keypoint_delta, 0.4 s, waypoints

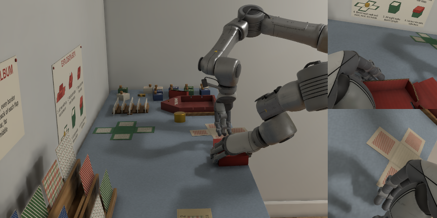R 195 539 1667, 3 92 -39, -7 39 92, 17, tips 16 34 135, 25 67 135, 7 67 135, -12 68 131. L 203 559 1495, -6 70 72, 100 0 8, 93, tips 10 5 133, 25 -104 135, 6 -105 135, -12 -104 131. Base. Camera 591, -1 26 97, 100 3 0

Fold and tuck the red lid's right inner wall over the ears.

R499500499500502505500499496t500500500i500500500m500500500r501499500 L500501501483500497519500500t500484502i499508501m500504500r500503500 B500500500
